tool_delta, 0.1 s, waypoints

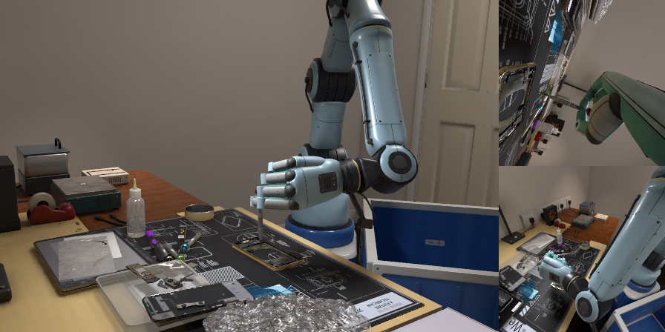R 13 238 836, -88 21 42, -45 -9 -89, 0, tips 21 45 127, 22 66 130, 8 53 75, -12 51 67, -26 49 61. Camera 361, 0 21 98, 100 -2 0

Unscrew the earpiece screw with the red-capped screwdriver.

R505498474500500500501t501505498i500496498m500499501r500500500l501499500
